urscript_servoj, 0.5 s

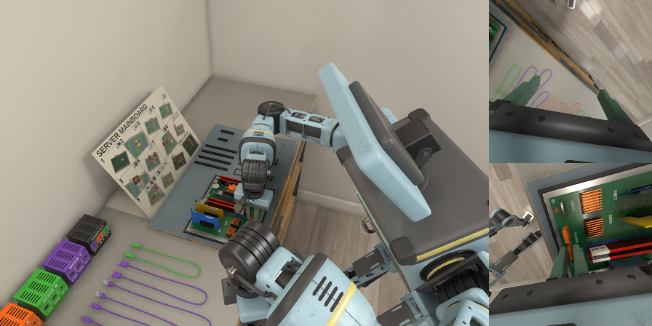R joints 109 49 -79 122 -94 96 12, 429 -202 54, 0 0 -100, 87 -49 0, 13. L joints 155 33 -103 83 119 -101 50, 526 199 300, 0 0 -100, 0 100 0, 110. Torso joints 378. Base. Camera 585 462 947, -14 -71 -69, -98 18 0
servoj([1.9024, 0.8544, -1.3858, 2.1311, -1.6439, 1.6754, 0.2042]) # right
rq_move(226) # right
servoj([2.7021, 0.5810, -1.7892, 1.4568, 2.0688, -1.7634, 0.8672]) # left
rq_move(0) # left
set_torso([0.378])
set_base([0.000, 0.000, 0.0000])

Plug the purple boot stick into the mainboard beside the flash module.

servoj([1.9510, 0.9040, -1.3509, 2.1551, -1.5728, 1.7134, 0.1841]) # right
servoj([2.7017, 0.5804, -1.7893, 1.4582, 2.0689, -1.7627, 0.8687]) # left
